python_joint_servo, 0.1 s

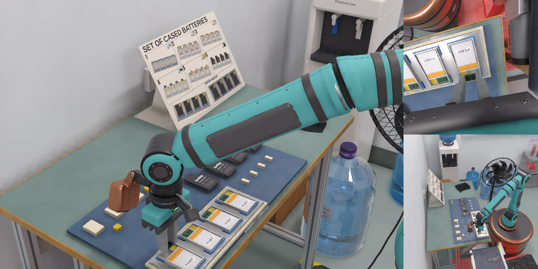R joints -27 1 119 0 61 29, 552 250 63, 0 0 -100, 4 100 0, 22. Camera 34 904 863, 47 -71 -53, -84 -55 0
arm.servo_j([-0.473, 0.012, 2.070, -0.002, 1.060, 0.512])
arm.gripper.move(0.022)

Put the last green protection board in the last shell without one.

arm.servo_j([-0.480, 0.018, 2.078, 0.007, 1.046, 0.494])
arm.gripper.move(0.018)
